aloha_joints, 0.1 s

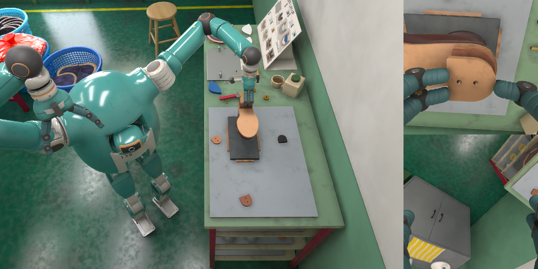R joints -13 147 85 86 -39 115 150, 256 -178 572, 20 1 -98, 0 100 1, 126, tips 0 -75 146, 12 74 147, -12 74 147. L joints 113 126 -100 116 -76 92 151, 271 514 237, 2 -1 -100, -76 65 -2, 44, tips 0 32 130, 12 -29 131, -12 -29 131. Torso joints 481. Base. Camera 851 -198 1225, -46 36 -81, 64 77 -2
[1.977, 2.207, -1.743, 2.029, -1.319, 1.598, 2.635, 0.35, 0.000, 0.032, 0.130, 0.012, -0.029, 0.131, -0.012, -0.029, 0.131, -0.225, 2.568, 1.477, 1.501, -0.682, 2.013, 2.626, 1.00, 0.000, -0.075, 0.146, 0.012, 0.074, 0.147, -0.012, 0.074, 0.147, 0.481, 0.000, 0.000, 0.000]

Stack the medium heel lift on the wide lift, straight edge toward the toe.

[1.968, 2.208, -1.752, 2.034, -1.324, 1.581, 2.634, 0.23, 0.000, 0.019, 0.124, 0.012, -0.018, 0.127, -0.012, -0.018, 0.127, -0.225, 2.568, 1.477, 1.501, -0.682, 2.013, 2.626, 1.00, 0.000, -0.075, 0.146, 0.012, 0.074, 0.147, -0.012, 0.074, 0.147, 0.481, 0.000, 0.000, 0.000]
